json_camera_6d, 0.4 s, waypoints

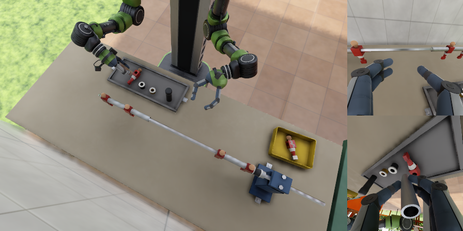R -233 -224 918, 49 27 83, -49 -70 52, 12, tips 0 -15 144, 12 15 146, -12 14 147. L 113 -58 778, -58 81 7, -79 -58 22, 51, tips 0 35 145, 12 -34 147, -12 -34 147. Base. Camera 889, -1 -35 -94
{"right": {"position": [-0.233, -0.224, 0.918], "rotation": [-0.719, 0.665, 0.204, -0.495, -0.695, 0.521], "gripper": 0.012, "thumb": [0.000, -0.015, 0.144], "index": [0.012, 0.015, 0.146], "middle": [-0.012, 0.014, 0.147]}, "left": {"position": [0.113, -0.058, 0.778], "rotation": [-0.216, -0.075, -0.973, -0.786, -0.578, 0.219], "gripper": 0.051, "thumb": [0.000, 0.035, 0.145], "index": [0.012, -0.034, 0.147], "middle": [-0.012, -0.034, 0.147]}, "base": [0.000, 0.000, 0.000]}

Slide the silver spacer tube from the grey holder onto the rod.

{"right": {"position": [-0.332, -0.197, 0.880], "rotation": [-0.528, 0.518, 0.673, -0.032, -0.804, 0.594], "gripper": 0.000, "thumb": [0.000, 0.003, 0.137], "index": [0.012, 0.001, 0.141], "middle": [-0.012, -0.003, 0.140]}, "left": {"position": [0.113, -0.058, 0.778], "rotation": [-0.216, -0.076, -0.973, -0.786, -0.577, 0.220], "gripper": 0.052, "thumb": [0.000, 0.035, 0.145], "index": [0.012, -0.034, 0.147], "middle": [-0.012, -0.034, 0.147]}, "base": [0.000, 0.000, 0.000]}
